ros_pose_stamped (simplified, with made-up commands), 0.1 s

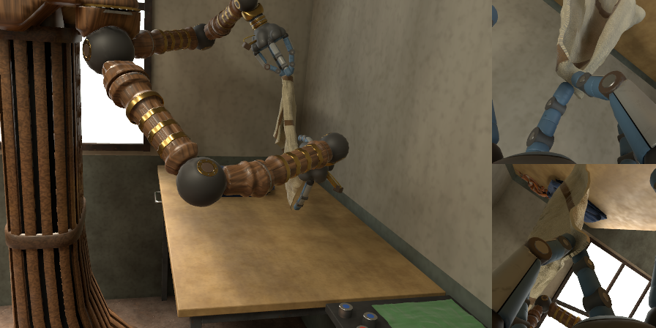R 678 -149 1076, 3 87 -50, -99 10 12, 0, tips 0 -11 182, 116 0 177, 0 8 183, -116 0 177. L 677 73 1380, 53 -19 -83, -81 19 -56, 2, tips 0 9 179, 116 0 177, 1 -13 180, -115 0 177. Base. Camera 133 -1509 1484, 25 93 -26, 97 -24 7
right_pose: {position: {x: 0.6778, y: -0.1489, z: 1.0764}, orientation: {x: -0.558, y: 0.662, z: 0.373, w: 0.334}}
right_gripper: {position: 0.0000}
right_thumb: {thumb_x: 0.0000, thumb_y: -0.0109, thumb_z: 0.1817}
right_index: {index_x: 0.1157, index_y: 0.0000, index_z: 0.1771}
right_middle: {middle_x: -0.0003, middle_y: 0.0077, middle_z: 0.1828}
right_ring: {ring_x: -0.1158, ring_y: 0.0000, ring_z: 0.1768}
left_pose: {position: {x: 0.6769, y: 0.0728, z: 1.3803}, orientation: {x: -0.586, y: 0.756, z: -0.248, w: 0.156}}
left_gripper: {position: 0.0022}
left_thumb: {thumb_x: 0.0000, thumb_y: 0.0090, thumb_z: 0.1792}
left_index: {index_x: 0.1156, index_y: -0.0003, index_z: 0.1767}
left_middle: {middle_x: 0.0013, middle_y: -0.0127, middle_z: 0.1797}
left_ring: {ring_x: -0.1154, ring_y: 0.0000, ring_z: 0.1773}
base: {forward: 0.0000, left: 0.0000, turn_left: 0.000}

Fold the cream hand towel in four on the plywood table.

right_pose: {position: {x: 0.6714, y: -0.1550, z: 1.0798}, orientation: {x: -0.568, y: 0.669, z: 0.353, w: 0.323}}
right_thumb: {thumb_x: 0.0000, thumb_y: 0.0083, thumb_z: 0.1709}
right_index: {index_x: 0.1156, index_y: 0.0000, index_z: 0.1772}
right_middle: {middle_x: -0.0003, middle_y: -0.0183, middle_z: 0.1686}
left_pose: {position: {x: 0.6704, y: 0.0830, z: 1.3693}, orientation: {x: -0.594, y: 0.754, z: -0.242, w: 0.141}}
left_gripper: {position: 0.0000}
left_thumb: {thumb_x: 0.0000, thumb_y: -0.0048, thumb_z: 0.1709}
left_index: {index_x: 0.1157, index_y: -0.0003, index_z: 0.1766}
left_middle: {middle_x: -0.0001, middle_y: 0.0083, middle_z: 0.1670}
left_ring: {ring_x: -0.1154, ring_y: 0.0000, ring_z: 0.1774}
base: {forward: -0.0001, left: -0.0001, turn_left: 0.000}
